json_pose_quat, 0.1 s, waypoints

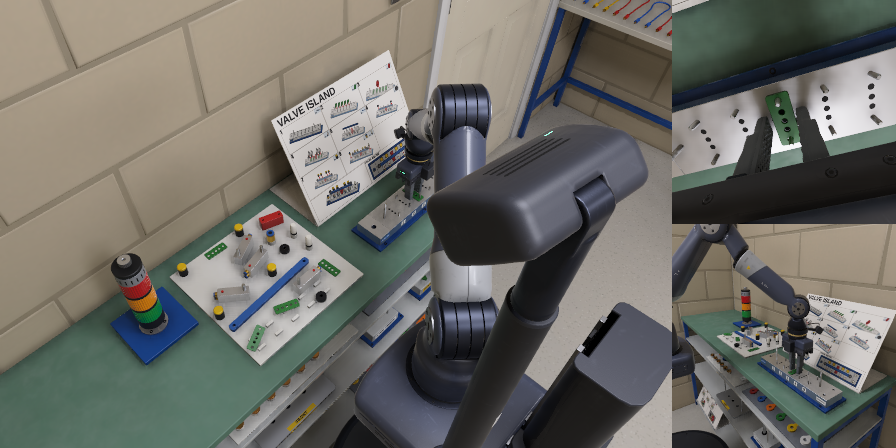R 438 -353 851, 0 0 -100, 3 -100 0, 27. Base. Camera -132 506 1904, 46 -46 -76, -71 -71 0
{"arm": {"position": [0.438, -0.353, 0.851], "rotation": [0.002, 1.000, 0.014, -0.002], "gripper": 0.027}, "base": [0.000, 0.000, 0.000]}

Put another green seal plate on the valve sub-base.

{"arm": {"position": [0.438, -0.345, 0.879], "rotation": [0.004, 1.000, 0.014, -0.002], "gripper": 0.032}, "base": [0.000, 0.001, -0.001]}
